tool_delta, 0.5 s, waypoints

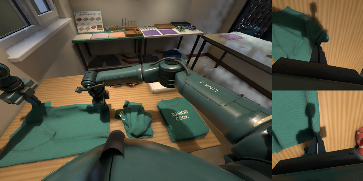R -181 454 326, -3 99 16, -16 -16 97, 5. L -508 401 300, -5 99 9, 10 -8 99, 3. Base. Head -10 46. Camera 1314, 0 72 69, 100 0 0

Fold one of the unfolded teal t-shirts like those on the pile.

R500472485487500500502 L485443474491509475497 B500500500
